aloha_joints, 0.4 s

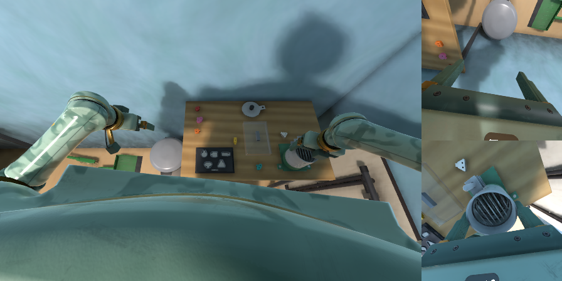R joints 46 68 -77 117 75 -80 -89, 345 -325 106, 8 -2 -100, -23 -97 0, 89. L joints -6 46 -10 132 65 -105 68, 352 309 163, 33 -1 -94, 0 100 -1, 110. Torso joints 367. Base. Camera 113 7 669, 39 5 -92, 12 -99 0
[-0.097, 0.799, -0.176, 2.308, 1.133, -1.840, 1.194, 1.00, 0.795, 1.180, -1.346, 2.049, 1.308, -1.401, -1.545, 0.81, 0.367, 0.000, 0.000, 0.000]

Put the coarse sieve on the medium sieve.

[-0.096, 0.799, -0.177, 2.308, 1.134, -1.841, 1.194, 1.00, 0.790, 1.181, -1.346, 2.051, 1.295, -1.393, -1.543, 0.72, 0.367, 0.000, 0.000, 0.000]
